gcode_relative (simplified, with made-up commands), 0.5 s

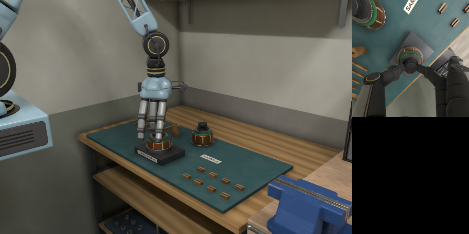R 564 17 120, -1 0 -100, -79 -62 1, 28, tips 0 -26 175, 30 105 172, 0 24 177, -30 94 176. Camera -25 -826 497, 59 74 -32, 78 -63 -3

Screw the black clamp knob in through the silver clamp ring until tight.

G91 G1 X-0.1 Y-0.2 Z-0.2 A-0.3 B-0.1 C-11.5 S13.1
